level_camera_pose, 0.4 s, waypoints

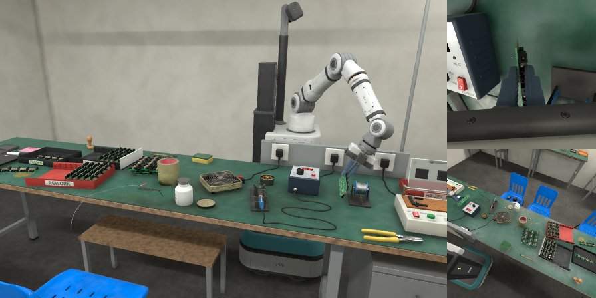R 504 486 1222, -45 88 14, 84 47 -27, 8. Base. Camera 569, 0 30 95, 100 0 0
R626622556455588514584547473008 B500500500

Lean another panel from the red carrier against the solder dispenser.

R629629555436574519571567477000
